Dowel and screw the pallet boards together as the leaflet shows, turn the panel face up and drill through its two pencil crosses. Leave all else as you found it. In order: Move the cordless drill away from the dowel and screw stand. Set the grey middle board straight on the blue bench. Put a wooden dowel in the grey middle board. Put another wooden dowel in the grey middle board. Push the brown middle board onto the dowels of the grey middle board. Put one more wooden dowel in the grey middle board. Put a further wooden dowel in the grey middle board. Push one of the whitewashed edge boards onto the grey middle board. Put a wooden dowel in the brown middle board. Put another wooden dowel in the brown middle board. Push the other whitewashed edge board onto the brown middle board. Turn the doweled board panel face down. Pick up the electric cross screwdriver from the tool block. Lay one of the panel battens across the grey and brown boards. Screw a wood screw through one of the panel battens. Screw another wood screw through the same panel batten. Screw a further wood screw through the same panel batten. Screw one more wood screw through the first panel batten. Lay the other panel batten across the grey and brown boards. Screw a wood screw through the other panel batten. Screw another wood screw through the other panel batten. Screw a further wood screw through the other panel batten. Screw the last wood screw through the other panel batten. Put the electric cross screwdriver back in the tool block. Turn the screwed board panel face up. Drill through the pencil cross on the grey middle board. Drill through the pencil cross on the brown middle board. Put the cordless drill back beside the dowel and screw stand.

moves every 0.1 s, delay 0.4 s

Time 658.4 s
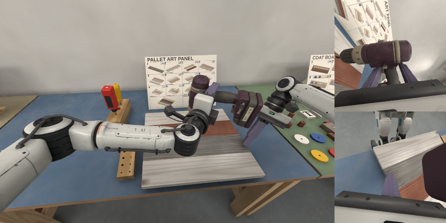C540 R580616336459587471415476548000e609550281 L543566359550505587502400505059e435558299 E500540

hold
hold
hold
hold
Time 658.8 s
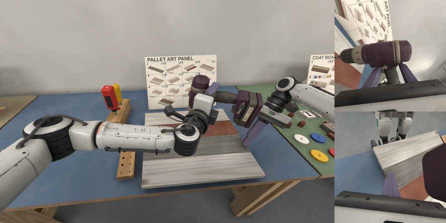C540 R580616336459587471415476548000e609550281 L543566359550505587502400505059e435558299 E500540

hold
hold
hold
hold
